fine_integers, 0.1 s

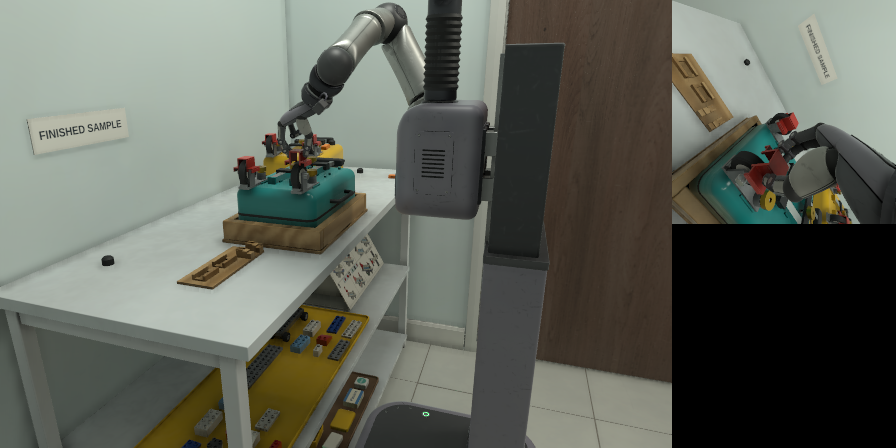R 345 16 976, 1 -22 -98, 100 -1 2, 21, tips 12 21 104, 20 54 105, 5 54 105, -8 35 47. Base. Camera -89 971 1153, 33 -89 -31, -94 -34 -1
34538,1635,97593,21083,20886,-2171,2078,1246,2069,10409,2005,5410,10536,461,5406,10538,-846,3544,4677,0,0,0

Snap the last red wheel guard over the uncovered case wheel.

34624,1553,97210,21075,20871,-2162,616,1411,3913,9858,1880,4510,10261,437,4520,10209,-844,3547,4669,-4,1,0
